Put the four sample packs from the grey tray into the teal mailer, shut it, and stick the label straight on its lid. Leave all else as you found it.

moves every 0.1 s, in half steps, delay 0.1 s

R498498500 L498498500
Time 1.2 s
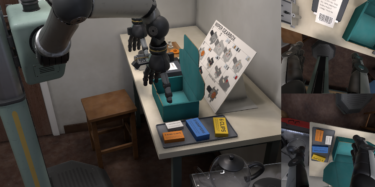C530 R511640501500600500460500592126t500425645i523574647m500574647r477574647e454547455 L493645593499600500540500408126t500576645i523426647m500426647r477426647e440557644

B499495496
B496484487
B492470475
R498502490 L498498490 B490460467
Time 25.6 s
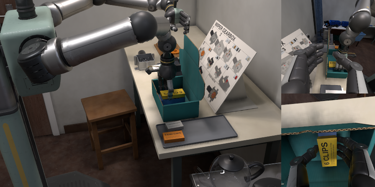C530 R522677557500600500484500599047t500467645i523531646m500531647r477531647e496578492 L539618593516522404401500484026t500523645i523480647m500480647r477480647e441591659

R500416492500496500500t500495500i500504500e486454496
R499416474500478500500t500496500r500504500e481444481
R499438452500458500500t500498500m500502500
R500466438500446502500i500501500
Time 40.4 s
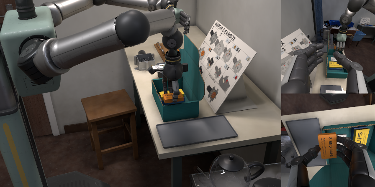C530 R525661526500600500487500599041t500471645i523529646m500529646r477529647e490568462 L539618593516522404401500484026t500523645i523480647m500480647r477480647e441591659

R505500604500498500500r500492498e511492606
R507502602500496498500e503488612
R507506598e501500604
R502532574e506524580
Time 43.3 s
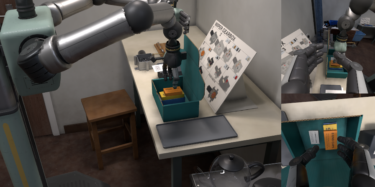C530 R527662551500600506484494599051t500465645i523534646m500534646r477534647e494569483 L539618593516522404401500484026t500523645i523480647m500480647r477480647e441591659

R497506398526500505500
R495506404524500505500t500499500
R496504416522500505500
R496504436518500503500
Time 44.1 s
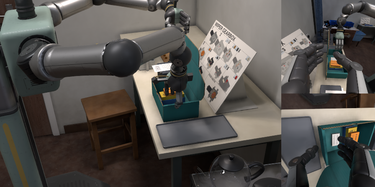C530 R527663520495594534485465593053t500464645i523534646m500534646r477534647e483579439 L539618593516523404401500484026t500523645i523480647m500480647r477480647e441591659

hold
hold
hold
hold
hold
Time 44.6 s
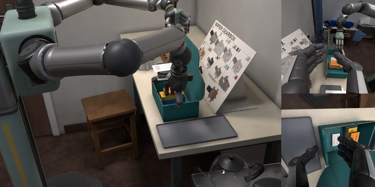C530 R527663520495594534485466593053t500464645i523534646m500534646r477534647e483579439 L539618593516523404401500484026t500523645i523480647m500480647r477480647e441591659

hold
R500498502 L500498500 B499500500
R504498502 L504498502 B497500500
R508498502e506492516 L508498502 B494500500
R514498504 L514498502 B491500500
R518496505 L518498503 B488501500
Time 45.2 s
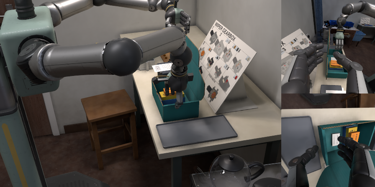C530 R527664520494594534485466593053t500464645i523534646m500534646r477534647e483579440 L540618593516523404401500484026t500523645i523480647m500480647r477480647e441591658

R522498505 L520498505 B487501501
R524498505 L522496505 B486501501
R524498505 L524498505 B486500500
R522500503 L522500503 B487500500
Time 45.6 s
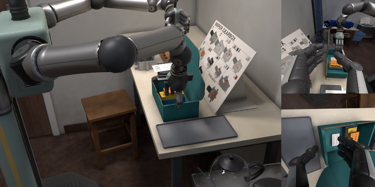C530 R527663521495594534485466593053t500464645i523534646m500534646r477534647e480578443 L539618593516523404401500484026t500523645i523480647m500480647r477480647e440594652

R518500503 L518498501 B489501500
R514500504 L514498502500500500500 B491501500
R508498504 L508498504 B494500500
R502498502
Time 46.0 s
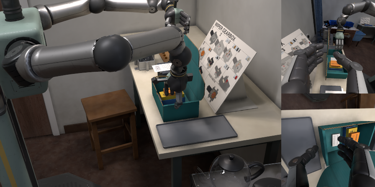C530 R526664520495594534485466593053t500464645i523534646m500534646r477534647e476578445 L539618592516523404401500484026t500523645i523480647m500480647r477480647e440597645

hold
hold
hold
hold
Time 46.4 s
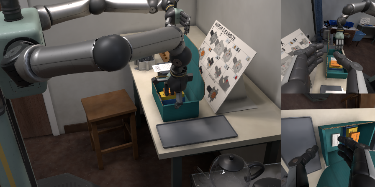C530 R526664520495594534485466593053t500464645i523534646m500534646r477534647e476578445 L539618592516523404401500484026t500523645i523480647m500480647r477480647e440598644

hold
hold
hold
R498504500t500503500i500497500m500497500r500497500 L498502488t500499500
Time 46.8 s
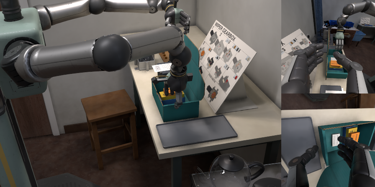C530 R526663520495594534485466593053t500464645i523534646m500534646r477534647e476578445 L539618593516523404401500484026t500523645i523480647m500480647r477480647e440597644

R498510500t500506500i500494500m500494500r500494500 L501506472
R500518500t500509500i500491500m500491500r500490500 L505512448e521516469
R502526500t500512500i500489500m500489500r500489500 L508516434t500499500e525520457
R500530498t500503500i500499500m500499500r500498500 L506516432
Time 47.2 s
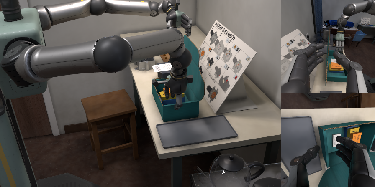C530 R527667520495594534485466593041t500469645i523528647m500528647r477528647e477579445 L540621585515523404401500484025t500522645i523480647m500480647r477480647e441598642

R498528498t500511497i500494499m500494499r500494499 L504510442
R496520500t500501500i500498500m500498500r500498500 L503508456e519516463
R496512502t500504500i500495500m500495500r500495500 L501504468
Rt500501500i500499500m500499500r500499500 L498502484
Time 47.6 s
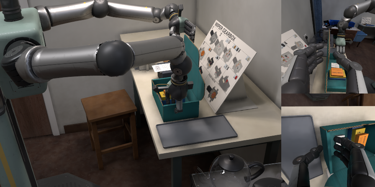C530 R527672520495594534485466593029t500477644i523523646m500523646r477522646e477582445 L542623573515523404401500484024t500522645i523480647m500480647r477480647e445600635

Rt500512496i500494498m500494498r500493498
Rt500501501i500498500m500498500r500499500
Rt500505499i500497499m500497499r500497499 L496498500
Rt500510497i500494499m500494499r500494499
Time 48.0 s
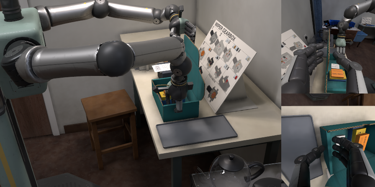C530 R527673520495594534485466593020t500482643i523519646m500519646r477518646e478583445 L542624572516523404401500484024t500522645i523480647m500480647r477480647e446600634

Rt500499501i500501501m500501501r500500501
Rt500495502r500503501 L494498502
Rt500492503 L492498502
hold
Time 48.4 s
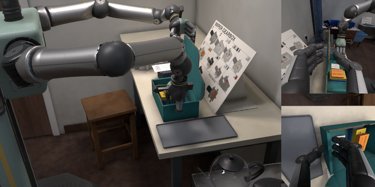C530 R527673520495594534485466593020t500482644i523519646m500519646r477518646e478583445 L542624572516523404401500484024t500522645i523480647m500480647r477480647e446600634

Rr500501500
Rt500499500
hold
R498500500t500504500i500497500m500496500r500497500 Lt500497500i500503500m500503500r500503500
Rt500505500i500495500m500495500r500495500 L496498498t500495500i500505500m500505500r500505500
Rt500505500m500495500
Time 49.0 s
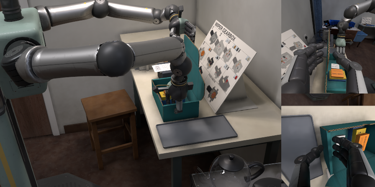C530 R527673520495594534485466593021t500479645i523519647m500518647r477519647e478583445 L542624572516523404401500484023t500521645i523481647m500481647r477481647e445600634

Rt500505500i500495500m500495500r500495500 L496498500t500495500i500505500m500505500r500505500
Rt500505500i500495500m500495500r500495500 L494496502t500495500i500505500m500505500r500505500
Rt500505500i500495500m500495500r500495500 Lt500495500i500505500m500505500r500505500
R496500500t500505500i500495500m500495500r500495500 L492498500502500492500t500495500i500505500m500505500r500505500
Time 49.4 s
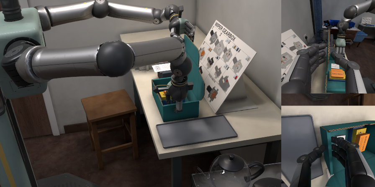C530 R527673520495594534485466593010t500485645i523513647m500513647r477513647e478583445 L542624572516523404401500484011t500515645i523486647m500486647r477486647e445600634

Rt500500499i500495500m500494500r500495500 L486498498503500478500t500495500i500505500m500505500r500505500
Rt500505498i500497499m500497499r500498499 L480498497505502464500t500495500i500505500m500505500r500505500
Rt500514493i500493496m500492496r500493496 L476502497507502456500t500495500i500505500m500505500r500505500
R498502500t500524488i500489494m500489494r500489495 L474504497509500452500t500499500i500501500m500501500r500501500
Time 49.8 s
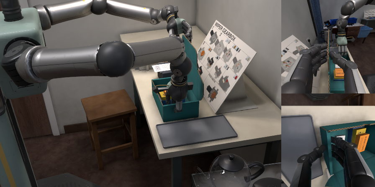C530 R527673520495594534485466593007t500485645i523510647m500510647r477511647e478583445 L540624571519522404403520485001t500511645i523490647m500492647r477492647e444596637

Rt500526486i500487494m500487494r500488495 L474508495509500448500t500490496i500507497m500504498r500504498
Rm500487494r500488495 L478510497509500450500t500481489i500513493m500509495r500508495
Rt500524487 L488508498505502468500t500475485i500519491m500512494r500511494
Lt500477486
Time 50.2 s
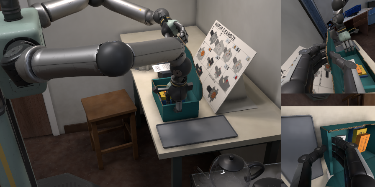C530 R527673520495594534485466593004t500488644i523510646m500510646r477510646e478583446 L536625571527519406416553486000t500509645i523488648m500493646r477498644e441587640

Lt500477486i500521490m500512494
hold
L496502502502500500500t500477487
Lr500506498
